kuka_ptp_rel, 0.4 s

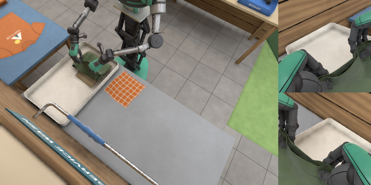R joints 27 14 -29 81 36 -57 10, 554 -47 175, -4 30 -95, 95 32 6, 0, tips 16 45 122, 19 60 126, 3 57 125, -13 51 121, -28 53 109. L joints 37 33 -51 85 50 -41 28, 549 68 182, -1 -40 -92, -97 24 -9, 0, tips 15 -37 125, 21 -53 126, 2 -50 127, -12 -47 121, -28 -49 110. Torso joints 443. Base. Camera 893 712 1234, -35 -21 -91, -61 79 6

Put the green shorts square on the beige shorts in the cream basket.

R: PTP_REL {A1 6.43, A2 -2.45, A3 -3.71, A4 -14.81, A5 4.21, A6 4.09, A7 -2.22}
L: PTP_REL {A1 3.46, A2 -6.26, A3 -1.41, A4 -13.92, A5 6.04, A6 0.50, A7 -7.04}
